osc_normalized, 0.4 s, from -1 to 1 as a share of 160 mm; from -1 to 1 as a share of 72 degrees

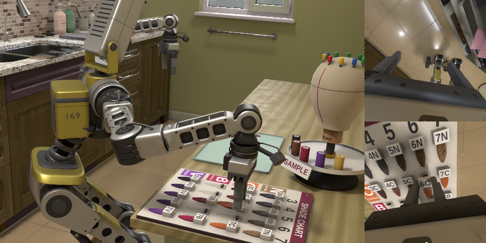R 255 -651 62, 0 0 -100, -65 -76 0, 29. L 405 343 180, 0 0 -100, 0 -100 0, 110. Base. Camera -238 -1503 568, 35 89 -31, 94 -35 5

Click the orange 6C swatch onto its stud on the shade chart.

[-0.001, 0.003, -0.161, 0.000, 0.000, 0.000, 1.00, 0.000, 0.000, 0.000, 0.000, 0.000, 0.000, -1.00, 0.000, 0.000, 0.000]
